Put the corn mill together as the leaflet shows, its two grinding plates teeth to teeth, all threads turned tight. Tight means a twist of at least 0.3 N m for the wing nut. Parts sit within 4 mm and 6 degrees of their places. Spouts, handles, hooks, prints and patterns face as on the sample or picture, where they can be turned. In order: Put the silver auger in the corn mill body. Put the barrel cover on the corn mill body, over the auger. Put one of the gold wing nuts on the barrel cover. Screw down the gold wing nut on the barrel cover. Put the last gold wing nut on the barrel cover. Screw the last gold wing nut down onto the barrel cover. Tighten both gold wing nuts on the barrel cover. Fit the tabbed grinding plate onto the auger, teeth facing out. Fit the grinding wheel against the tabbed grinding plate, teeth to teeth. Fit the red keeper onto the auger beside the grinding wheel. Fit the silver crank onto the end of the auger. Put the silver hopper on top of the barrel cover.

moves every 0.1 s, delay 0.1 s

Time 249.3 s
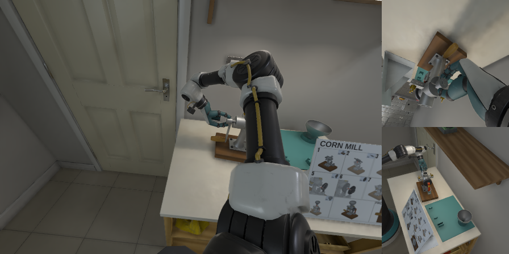C538 R552592382598506482496599514028t515522624i524563627m506566625r490540566l479539560e545525336 E448534

Ri500499499m500495500
Rm500495500
Rt500501500m500499499
Rt501513498i499493498m500494497r500500499l500500499
Rt502526493i498487495m499489494r500500497l501500497
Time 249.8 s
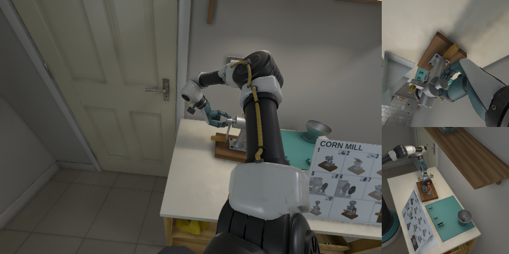C538 R552592382598506482496599514026t515522624i524563626m506562626r490540566l479539560e545525336 E448534

Rt503533488i497483493m499484492
Rt503532489i497484494r500500497
Rt503532489i497483494m500484493r500500497l501500497
hold
Rt503532488m500485493r500500497
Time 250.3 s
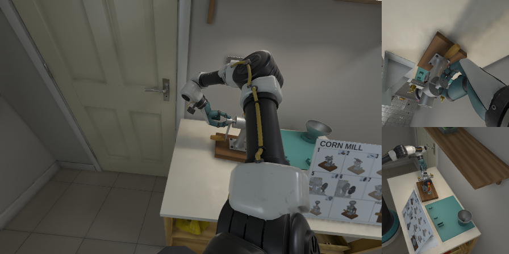C538 R552592382598506482497599514022t515525624i524562625m506561625r490540561l479539556e545525336 E448534

R500498498r500500497l500500498
hold
hold
R500498498503500499500r499501498l500501498
R500498498507500499500
